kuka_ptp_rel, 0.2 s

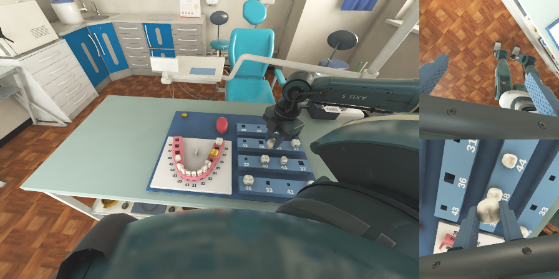R joints 77 98 -88 127 -96 80 -58, 295 -408 131, 0 0 -100, -100 4 0, 28. L joints 157 56 -122 97 -53 112 -142, 361 321 471, 0 0 -100, 0 -100 0, 110. Torso joints 472. Base. Head -30 48. Camera 97 -40 538, 58 -33 -74, -50 -87 0

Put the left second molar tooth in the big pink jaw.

R: PTP_REL {A1 -0.15, A2 -7.39, A3 1.25, A4 -1.05, A5 -0.60, A6 1.84, A7 -1.63}
R: GRIP(18.9)
